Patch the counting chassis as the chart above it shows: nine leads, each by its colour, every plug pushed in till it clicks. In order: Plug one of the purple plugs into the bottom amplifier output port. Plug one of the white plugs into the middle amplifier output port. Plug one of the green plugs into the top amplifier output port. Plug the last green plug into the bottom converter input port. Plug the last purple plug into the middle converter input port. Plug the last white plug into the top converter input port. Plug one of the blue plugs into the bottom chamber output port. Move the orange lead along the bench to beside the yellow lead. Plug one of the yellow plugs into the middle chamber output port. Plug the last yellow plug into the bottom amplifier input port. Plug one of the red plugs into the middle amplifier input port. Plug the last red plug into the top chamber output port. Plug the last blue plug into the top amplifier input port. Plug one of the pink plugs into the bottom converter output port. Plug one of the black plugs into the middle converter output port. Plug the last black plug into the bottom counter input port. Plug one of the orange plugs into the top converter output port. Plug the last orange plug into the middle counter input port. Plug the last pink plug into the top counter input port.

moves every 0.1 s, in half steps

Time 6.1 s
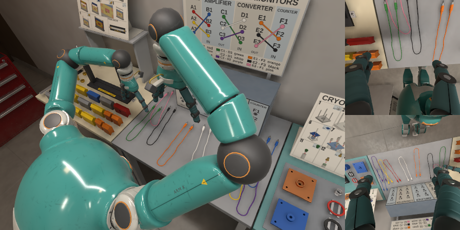C547 R492604356500600501426500567126t500425646i512574647m488574647e523583300 L440663425500600500575500434126t500575645i512426647m488426647e372616452

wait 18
R500502500t500501500i500499500m500499500 Lt500499500i500501500m500501500
R506512503t500509500i500491500m500491500 L506498497t500491500i500509500m500509500
R513526507501500499500t500512500i500488500m500488500 L510496495t500488500i500512500m500512500
R522546512504500496500t500511500i500489500m500489500 L513496495t500489500i500511500m500511500
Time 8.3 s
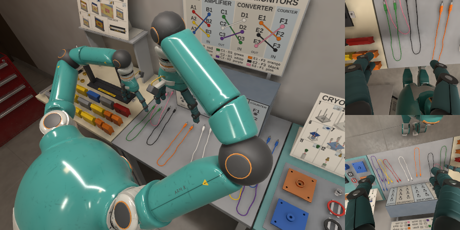C547 R493607357501600501426500567116t500433646i512566647m488566647e524585299 L441663424500600500575500434117t500568646i512434647m488434647e373616452

R527562518504500496500t500508499i500490499m500490499 L513496495t500491500i500511500m500511500
R533574520506500497500t500507500i500489500m500489500 Lt500493500i500511500m500511500
R537582522507500496500t500506500i500489500m500489500e523532481 Lt500494500i500511500m500511500
R539584520507500493500t500506500i500488500m500488500 Lt500494500i500511500m500511500
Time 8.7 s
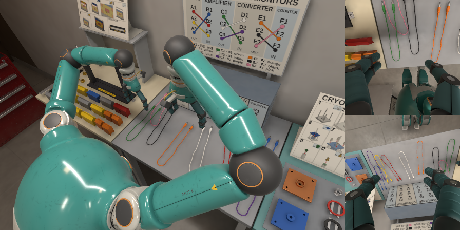C547 R500623361504600505426500567094t500442646i512553647m488553647e529591297 L442662424500600500575500434094t500558646i512447647m488447647e375616453

R537584522507498493500t500507500i500489497m500489497 Lt500494499i500511497m500511497
R537584522507498496500t500507500i500489493m500489493 Lt500493499i500511493m500511493
R537584522507500496500t500508500i500488487m500488487 Lt500492500i500512488m500512488
R535578522507500496500t500509497i500488486m500488486e514526491 Lt500491498i500512486m500512486
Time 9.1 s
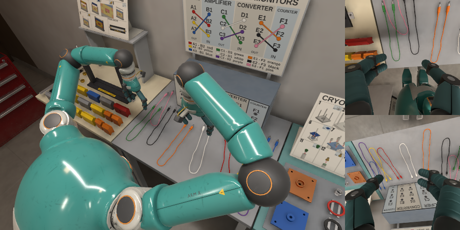C547 R509641366509599510426500567071t500450646i512538640m488538640e534599295 L442662424500600500575500434072t500550645i512461641m488461641e375616453

R530570517505500494500t500509494i500489490m500489490 Lt500491495i500511490m500511490
R522550512504500496500t500509491i500490495m500490495 Lt500491491i500511495m500511495
R514532508t500510488i500490499m500490499 Lt500490488i500510498m500510498
R507516504503500500500t500511489i500489500m500489500 Lt500489488i500512499m500512499
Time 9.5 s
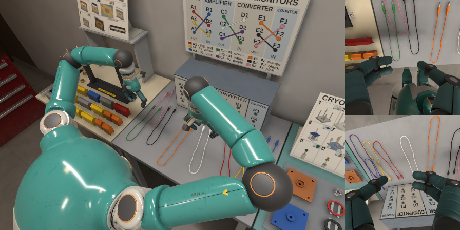C547 R514653369511599512426500567046t500462637i512525631m488525631e536603294 L442662424500600500575500434046t500538637i512474631m488474631e375616453

Rt500510492i500495500m500495500 Lt500490492i500505499m500505499
Rt500507497i500495500m500495500 Lt500493496i500505500m500505500
Rt500506499 Lt500494499
Rt500505500 Lt500495500
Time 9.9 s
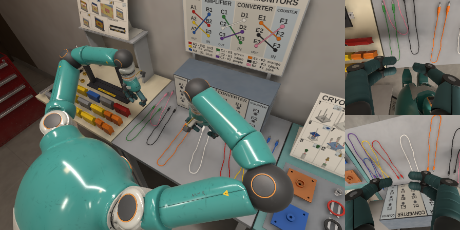C547 R514653369511598513426500567029t500473630i512518631m488518631e536603294 L442662424500600500575500434029t500527629i512481630m488481630e375616453

Rt500508500 Lt500493500
Rt500506500 Lt500494500i500501500m500501500
Rt500505500 L500500497t500495500
Rt500501499i500498499m500498499 L501500493497500500500t500499500i500501500m500501500
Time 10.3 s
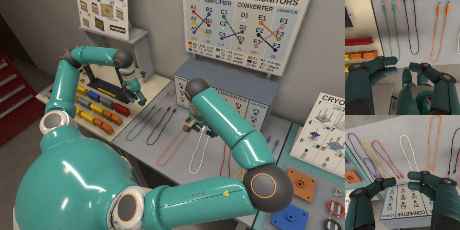C547 R514653369511598513426500567021t500480630i512517631m488517631e536603294 L442662424500600500575500434021t500521629i512483630m488483630e375616453

Rt500504498i500495498m500495498 L505502486491502497500t500496498i500505498m500505498
Rt500501499i500498499m500498499 L509504476487502496500t500499499i500502499m500502499
Rt500504499i500497499m500497499 L510506466481502496500t500495498i500504498m500504498e503500500
Rt500500501i500503501m500503501 L514506456477502495500t500500501i500498501m500498501
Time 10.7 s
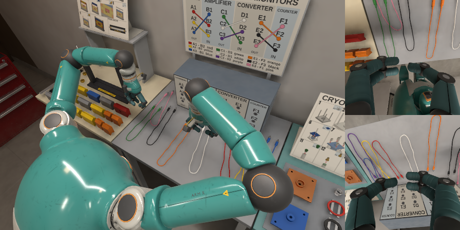C547 R514653369511598513426500567016t500482628i512514629m488514629e536603293 L444663419502600493574494433016t500518628i512486629m488486629e376617453

L517502447471500492500
Ri500503501m500503501 L518498437464500491500e499506501
L521494429459498491500i500498501m500498501e501506501
L525486424456496491500e503508503
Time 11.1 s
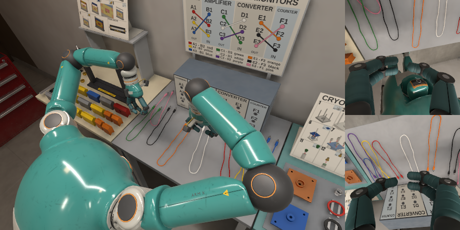C547 R514653369511598513426500567018t500482629i512517630m488517630e536603294 L448663404508594466573472438017t500518629i512484630m488484630e376618453

L529478420452494490500e504514504
L532468420447490489500e504518504
L534456423445486492500e504516504
L539446427440482493500e504516504
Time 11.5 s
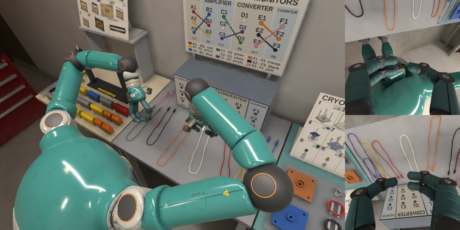C547 R514653369511598513426500567018t500482629i512517630m488517630e536603294 L455655386518574435574446459018t500518629i512483631m488483631e378621454

L546438436438476493500e502518504
L554428449436470495500e504522504
L560428466435466499500e504524504
L567426484434462503500e506524505
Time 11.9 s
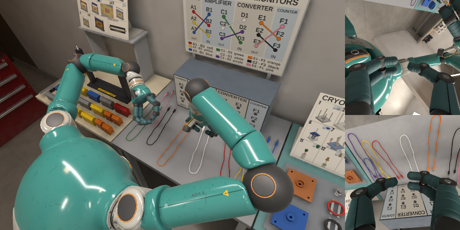C547 R514653369511598513426500567018t500482629i512517630m488517630e536603294 L467640374536537414576435504018t500518629i512483631m488483631e379625455

L575432505435456508500e507522504
L581444527437450512500e506520503
L582460547440448517500e506522503
L581476563443446523500e504526504
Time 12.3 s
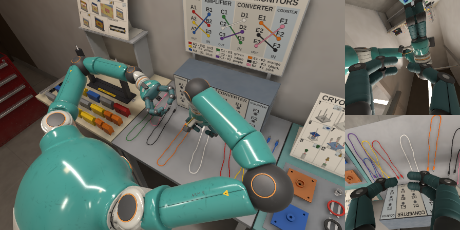C547 R514653369511598513426500567018t500482629i512517630m488517630e536603294 L485626379564503423570456557018t500518629i512483631m488483631e381629455

L580492575447444530500e510518501
L576502583450444535500
L569508584454444537500e516498498
L559514580457446539500e518492498
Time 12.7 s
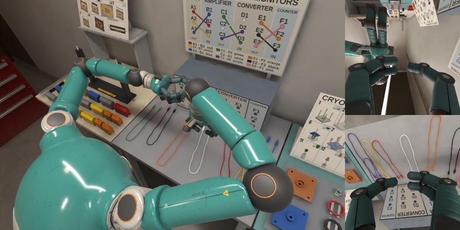C547 R514653369511598513426500567018t500482629i512517630m488517630e536603293 L502626397590499456544499590018t500518629i512483631m488483631e383630456

L547522572462448544500e524478495
L533530564467450546500e525474494
L517536555472454548500e524470492
Re497492497 L500544544473458549500e522468491
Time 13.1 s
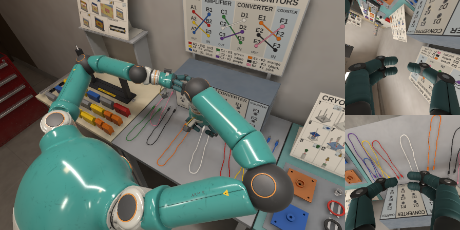C547 R514653369511598513426500567018t500482629i512517630m488517630e536602293 L510632411597519485509529595018t500518629i512483631m488483631e388625454

L486550536476462552500e521470489
L471554525480464553500e522468488
L459546514483468553500e519466488
L448542506486472553500e518466487
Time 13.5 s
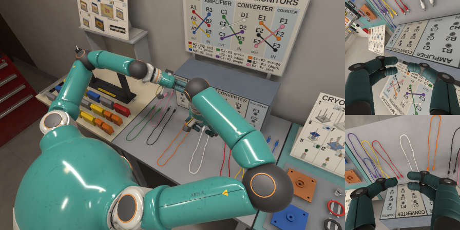C547 R514653369511598513426499567018t500482629i512517630m488517630e536602293 L504644419581558506465541584018t500518629i512483631m488483631e392619452

L441542499489476550500e518472487
L438532493490480548500e518474487
L435524491493484548500
L433518489496486545500
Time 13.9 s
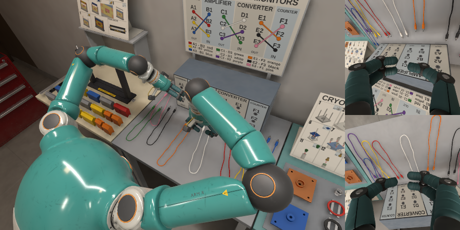C547 R514653369511598513426500567018t500482629i512517630m488517630e536603293 L489652418554584511439529574018t500518629i512483631m488483631e395613450

L436512486497488541500
L440506488497490535500
L444500489498492531500
L452498490499496530500
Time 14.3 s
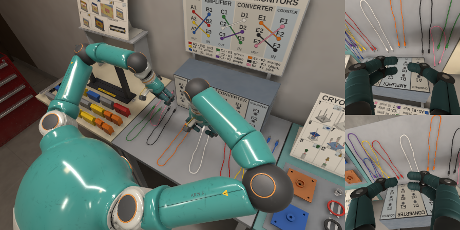C547 R514653369511598513426500567018t500482629i512517630m488517630e536603293 L475654415529595513428512568018t500518629i512483631m488483631e397609447

L459496491499498524500
L466498493501498520500
L474496495500498514500
L484496496500498508500
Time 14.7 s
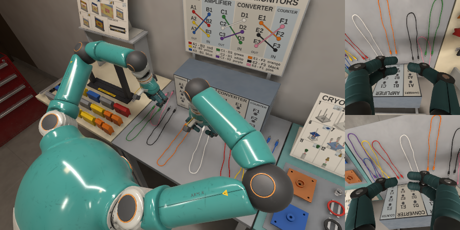C547 R514653369511598513426500567018t500482629i512517630m488517630e536603293 L467654413514598513426501567018t500518629i512483631m488483631e398607446

L493498499500498506500
hold
hold
hold
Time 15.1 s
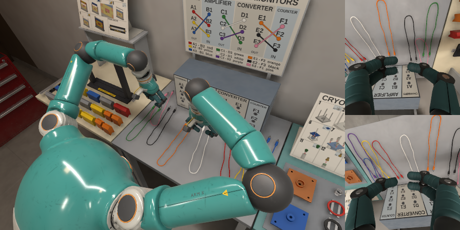C547 R514653369511598513426500567018t500482629i512517630m488517630e536603293 L466653413511598513426500567018t500518629i512483631m488483631e398606446

B502497501
B505492503
B508486506
L504502498 B512481508
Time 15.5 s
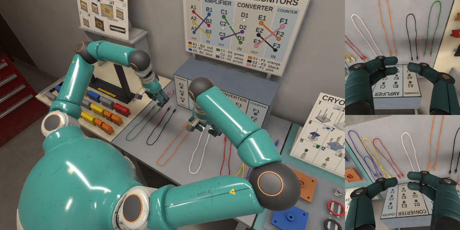C547 R518653370511598513425500566018t500482629i512517630m488517630e540602294 L470653413511598513425500566018t500518629i512483631m488483631e401606445

B516476510
B518472512
B520468514
B522466514
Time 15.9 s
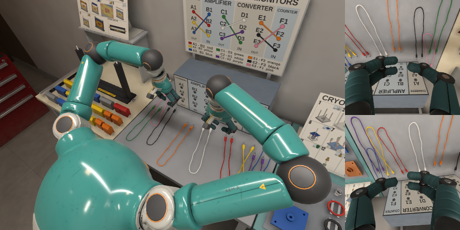C547 R531653372511598514422500563018t500482629i512517630m488517630e554602296 L481653413511598514422500563018t500518629i512483631m488483631e410606443

B522465515
B522465515
R499500501 B522466515
B521468513
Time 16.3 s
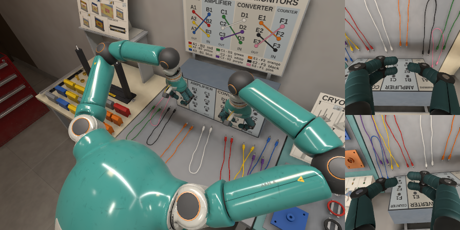C547 R547653375510598514420500560018t500482629i512517630m488517630e573602300 L495653413510598514420500559018t500518629i512483631m488483631e422606440

B518471512
B516475511
B513479509
B510484507
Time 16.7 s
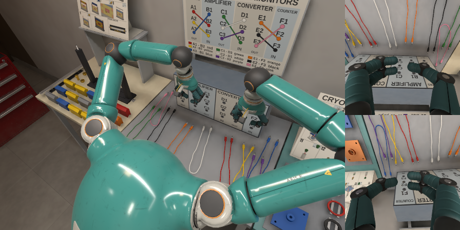C547 R558654377509599514418499557018t500482629i512517630m488517630e587603304 L504653414509598514418500557018t500518629i512483631m488483631e432606438

B506490504
hold
hold
hold
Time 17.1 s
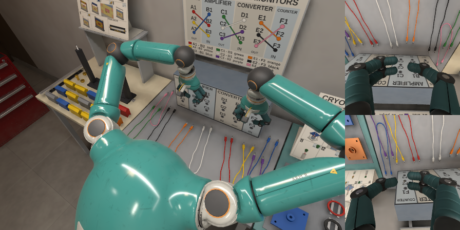C547 R559653377509598515418500557018t500482629i512517630m488517630e590603305 L505653414510598515417500556018t500518629i512483631m488483631e434606438

hold
hold
R491508508 L490510500497500503500t500496501i500503500m500503500
R477518519 L476522499493498504500t500495501i500505500m500505500
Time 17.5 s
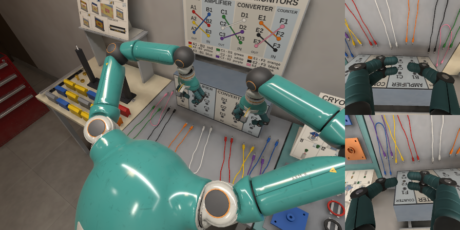C547 R558655378509598515418499557018t500482629i512517630m488517630e590602305 L504655414508599513417500556015t500517629i512484631m488484631e433607438

R459534536498500501500 L458540499487496506500t500495500i500505500m500505500
R447546549 L442552498482496510500t500496500i500505500m500505500
R437552556498500501500 L432562499479496512500t500499499i500501499m500501499
R432554558498500501500e469500592 L429566496476496512500t500495497i500504498m500504498
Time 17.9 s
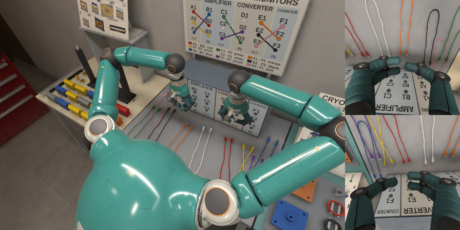C547 R548663388509599513418500557018t500482629i512517630m488517630e587603321 L493665413502600502416501554007t500512630i512489631m488489631e424613442

R430556560498500501500 L427568495476494512500t500500499i500501499m500501499
R432556558498500501500 L428566497476494512500t500496497i500505498m500505498
R433558560 L428568497477494513500t500501502i500500501m500500501e436532501
R433558560500500503500 L428568497477496513500t500498500i500502500m500502500e438530497
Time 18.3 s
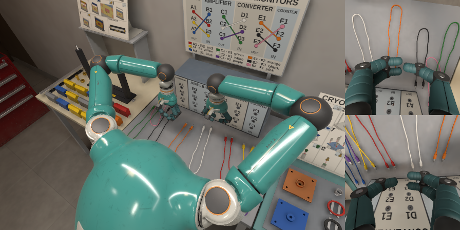C547 R533675401509599512418500557018t500482629i512517630m488517630e579606341 L477680412494599484413503550001t500510627i512492629m488492629e409622443

R432558558 L428568497476496512500t500501502i500498501m500498501e435530493
R433556560498500501500 L428568497476494512500t500501501i500499501m500499501e440526490
R434552559 L431564497479494512500e447526489
R441548551 L438558497480496511500e456526490
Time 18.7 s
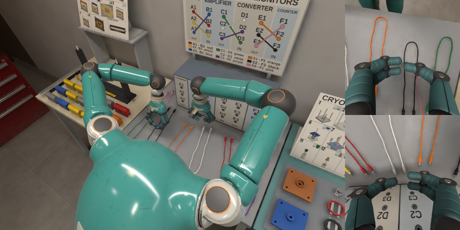C547 R518688414507599510418501557018t500482629i512517630m488517630e566613359 L461694410486593467411503546003t500511629i512490630m488490630e396628441

R456536538501500502500 L453544497485498507500e467516491
R472524526 L469530500489498506500
R486512511 L486514501
hold
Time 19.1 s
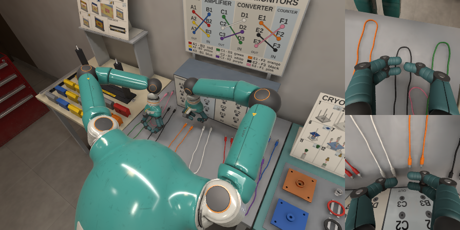C547 R511694420507599510418500557018t500482629i512517630m488517630e559617365 L453701410483589459410503544004t500511629i512490631m488490631e391631440

hold
hold
L496504495
L490510490
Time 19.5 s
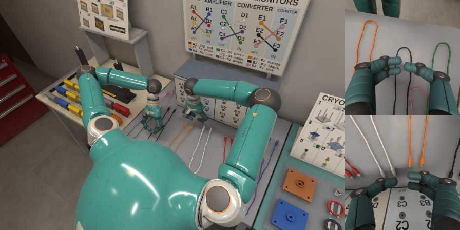C547 R511694420507599510418500557018t500482629i512517630m488517630e560617365 L453701409483589459410503544004t500511629i512490631m488490631e391631439

L483518485498500501500
L478524479
L477528478497502500500
L477532478
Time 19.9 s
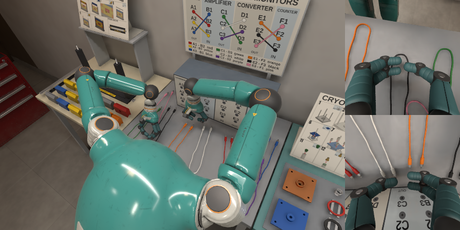C547 R511693420507599510418500557018t500482629i512517630m488517630e560617365 L448706405482589458411503545004t500511629i512490631m488490631e389632439

L483530483
L488526489
L494518492
L497512497
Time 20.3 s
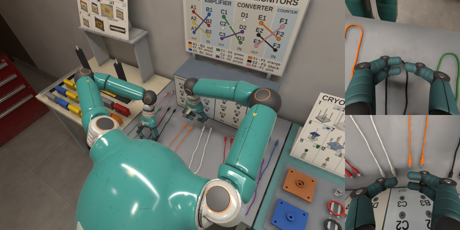C547 R511693420507599510418500557018t500482629i512517630m488517630e560617365 L446712402482589458411503545004t500511629i512490631m488490631e387634438

L499506498
hold
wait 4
L500502500
hold
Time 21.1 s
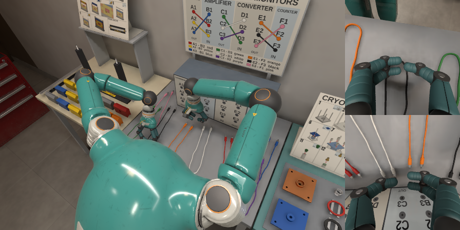C547 R511693420507599510418500557018t500482629i512517630m488517630e560617365 L445713402482589458411503545004t500511629i512490631m488490631e387635438

L500502500
L500502500
L499502498498500501500
L499502496497500503500
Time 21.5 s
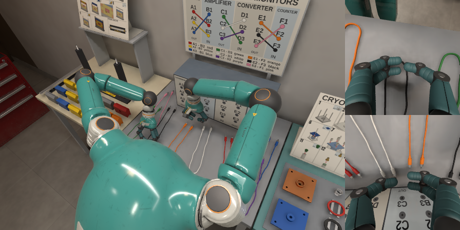C547 R511693420507599510418500557018t500482629i512517630m488517630e560617365 L445713402482589457411503545004t500511629i512490631m488490631e388635438

L494502487492500506500
L487502475485500510500
L480500462480500511500
L473500455482500510500
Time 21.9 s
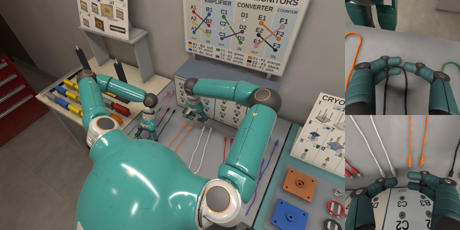C547 R511693420507599510418500557018t500482629i512517630m488517630e560617365 L443713397476583449411502545003t500511629i512490631m488491630e389637439

L472500450485500507500
L474496452491500505500m500499501
L477494459
L484496471
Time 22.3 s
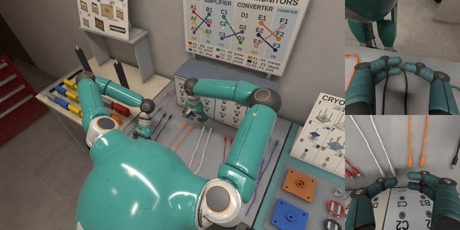C547 R511693420507599510418500557018t500482629i512517630m488517630e560617365 L437712386473578443411502545004t500511629i512490631m488490631e387638438

L492498484
hold
hold
hold
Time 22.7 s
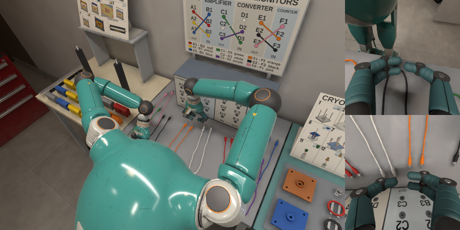C547 R511693420507599510418500557018t500482629i512517630m488517630e560617365 L436712384473578443411502545004t500511629i512490631m488490631e386638438

hold
hold
L500494500
R502500499 L503486500t500504500i500496500m500496500
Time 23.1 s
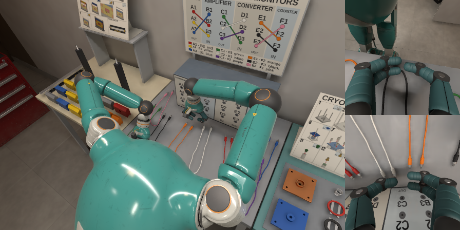C547 R511693420507599510418500557018t500482629i512517630m488517630e560617365 L436712384473578443411502545004t500511629i512490631m488490631e386638438

R512498493 L516478497502500499500t500507500i500493500m500493500
R524498483500498500500 L535474495505500496500
R543496467500496503500 L562478493508500494500
R560494456500496503500e558488450 L585486493511498491500
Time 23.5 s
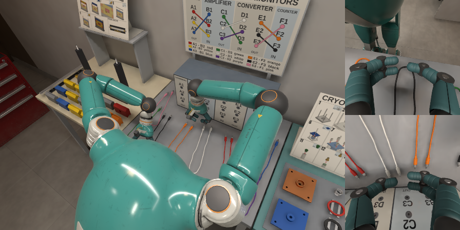C547 R516693416506599510417499556018t500482629i512517630m488517630e565616361 L443707384476581446411503545016t500518629i512484631m488484631e392637440

R572494449501494502500e563484438 L600492490512498490500
R572494446501494502500e567492430 L605494489515498490500
R574494445500494503500e563494425 L608496490515498490500
R574494445500494503500 L609496488514496489500e608502510
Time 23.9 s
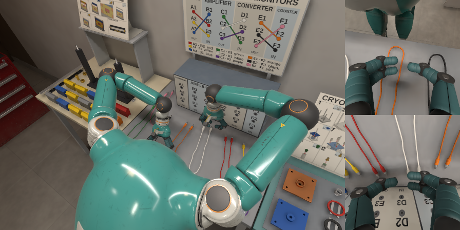C547 R532692405504599512415497552018t500482629i512517630m488517630e579614346 L466706382482587455410504544018t500518629i512483631m488483631e414641446

R574492445501494502500 L606496488515496487500
R575492444501494502500 L608496490515498487500
R575494446500496503500 L608496490515498487500
R575494446500496503500 L608496490515498487500
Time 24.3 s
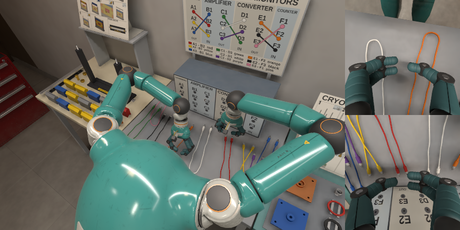C547 R548690392501599513413495549018t500482629i512517630m488517630e590615327 L490705380491593465410507543018t500518629i512483631m488483631e437641445

R574494445501494502500e528502408 L605496489514498489500e589488476
R574494445501494502500e521500405 L605496489514498489500e588484469
R573492448501494502500e515502408 L605496489515498487500
R572494446500494503500 L605496489515498487500
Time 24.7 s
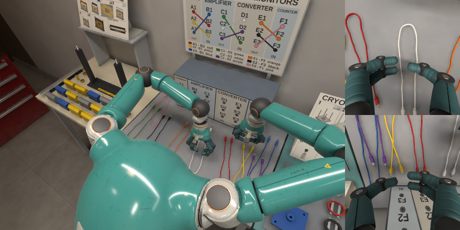C547 R564689380499599514411493544018t500482629i512517630m488517630e595615306 L514705378499597475410510543018t500518629i512483631m488483631e457638438

R575494446500496503500 L606496491515496487500
R577494445501496502500 L608496490515496487500
R575494444501494502500 L608496490517498489500
R577492445501494502500 L608496490517498489500e572490439
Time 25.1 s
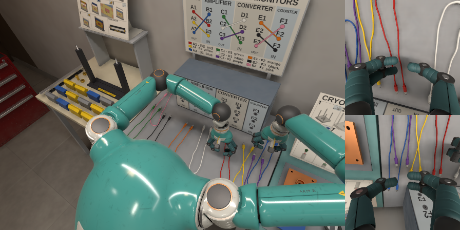C547 R581687368497599515409491541018t500482629i512517630m488517630e595618287 L538704376507599487410512543018t500518629i512483631m488483631e474637427

R575494446501494502500 L605498489515498487500e566488436
R573494448501494502500 L605498489515498487500e562494431
R571496447501496502500 L603496491514498489500e559500426
R566496451501496502500 L595498492514498489500e551502427
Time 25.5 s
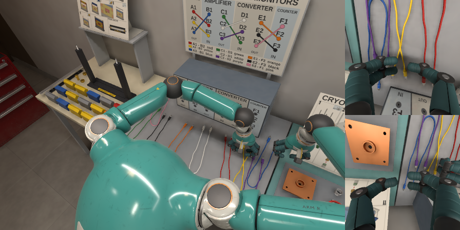C547 R595686358494599516408489537018t500482629i512517630m488517630e593620274 L558703374514599497411514543018t500518629i512483631m488483631e489636412

R551496464500496500500 L570498494511498491500e536500442
R531498478 L546500496508500494500e521498459
R515500490500498500500 L523500499e510502481
Le500500497
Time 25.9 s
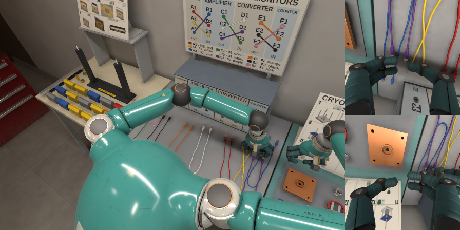C547 R604686350493599516407488535018t500482629i512517630m488517630e591620269 L572703373518598504411515543018t500518629i512483631m488483631e494636402

R500500500
hold
hold
L500500500
L500504500
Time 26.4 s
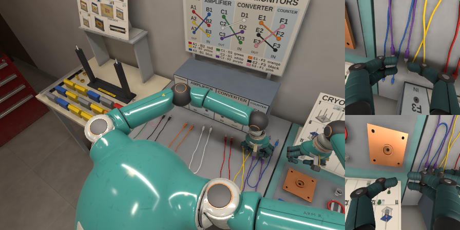C547 R604686350493598516407488535018t500482629i512517630m488517630e591620269 L572703373519598504411515543018t500518629i512483631m488483631e494636402

L497512500501502502500
L496524498502506506500
L496536498504508507500
L496542498505506506500
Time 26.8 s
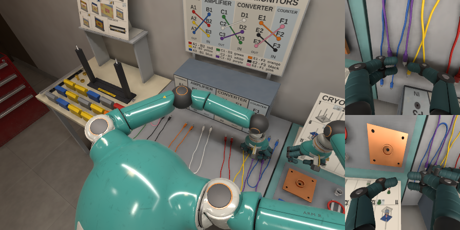C547 R604686350493599516407488535018t500482629i512517630m488517630e591620269 L571708373516599505412512546018t500518629i512483631m488483631e495639401

L496540498504504505500
L499532498
L500522500
L500514500t500494500i500505500m500505500
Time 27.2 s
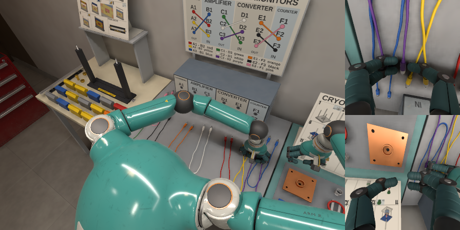C547 R604686350493599516407488535018t500482629i512517630m488517630e591620269 L571715373514599506413509548018t500518629i512483631m488483631e496643399

L500510500
Lm500505500
Lt500496500i500505500m500505499
Lm500505500
